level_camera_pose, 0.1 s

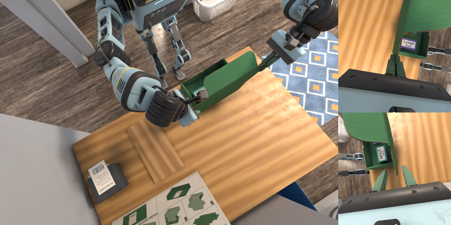R 44 538 163, 43 86 27, 52 1 -85, 41. L 318 558 325, -43 87 -25, -52 -1 86, 2. Base. Camera 1581, -8 96 26, 100 8 0
R511634291543586527552501415041 L579640331457587475448499586002 B500500500

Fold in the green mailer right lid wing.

R513639292543586527551502414020 L579640331457587475448499586000
